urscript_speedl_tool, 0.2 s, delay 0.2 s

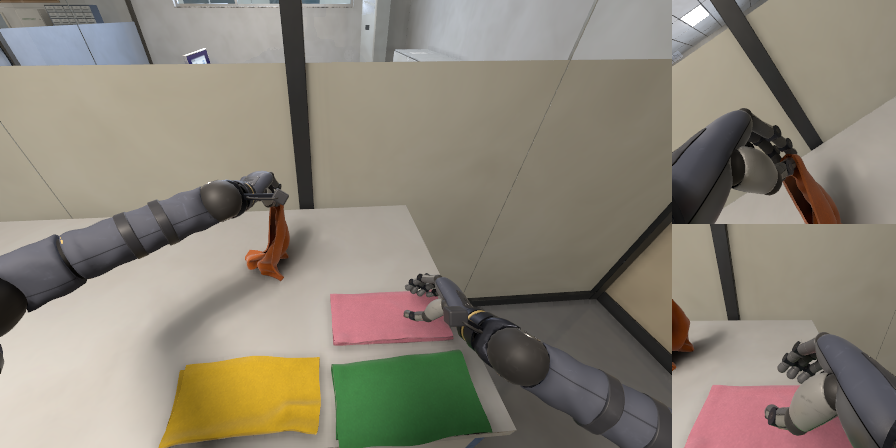R 160 485 357, -56 74 38, 26 -27 93, 42, tips 15 18 125, 21 75 125, 4 75 126, -12 76 121, -27 78 109. L -153 382 583, 16 87 46, -5 47 -88, 0, tips 18 -45 122, 24 -58 126, 4 -54 124, -12 -50 122, -28 -52 110. Base. Head 0 38. Camera 1437, 0 62 79, 100 0 0

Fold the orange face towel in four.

speedl(in_tool([0.029, -0.006, 0.012, -0.07, 0.11, 0.19]), a=5) # right
rq_move(144) # right
set_thumb([0.000, 0.000, 0.000]) # right
set_index([0.000, 0.000, 0.000]) # right
set_middle([0.000, 0.000, 0.000]) # right
set_ring([0.000, 0.000, 0.000]) # right
set_little([0.000, 0.000, 0.000]) # right
speedl(in_tool([-0.001, -0.026, -0.106, 0.01, 0.03, -0.01]), a=5) # left
rq_move(255) # left
set_thumb([0.000, 0.000, 0.000]) # left
set_index([0.000, 0.000, 0.000]) # left
set_middle([0.000, 0.000, 0.000]) # left
set_ring([0.000, 0.000, 0.000]) # left
set_little([0.000, 0.000, 0.000]) # left
set_base([0.000, 0.000, 0.00])
set_head([0.00, 0.00])
